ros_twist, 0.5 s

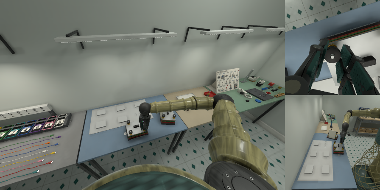R 548 -186 110, 0 0 -100, 58 81 0, 27. Base. Camera 131 -28 830, 73 -25 -64, -32 -95 0

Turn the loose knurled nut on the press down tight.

twist: {linear: {x: 0.000, y: 0.000, z: 0.000}, angular: {x: 0.00, y: 0.00, z: -1.97}}
gripper: {position: 0.018}
cmd_vel: {linear: {x: 0.000, y: 0.000}, angular: {z: 0.000}}
